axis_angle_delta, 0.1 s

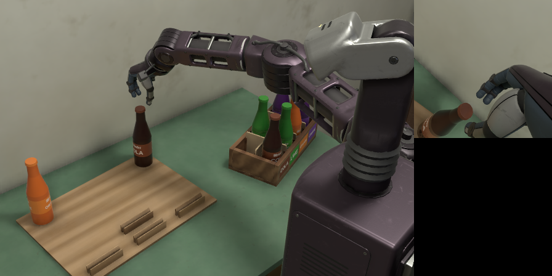R 723 -214 218, 6 -5 -100, 100 -7 6, 35, tips 13 15 105, 19 64 106, 5 63 105, -8 34 55, -18 33 50. Base. Camera -159 553 915, 54 -62 -58, -75 -67 1

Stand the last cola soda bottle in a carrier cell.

position: 0.6 -0.1 -1.1; rotation: -0.46 -0.09 0.88 0.1; gripper: 3.5; thumb: 0.0 0.0 0.0; index: 0.0 0.1 0.0; middle: 0.0 0.0 0.0; ring: 0.0 0.0 -0.1; little: 0.0 0.0 -0.1
base: 0.0 0.0 0.0
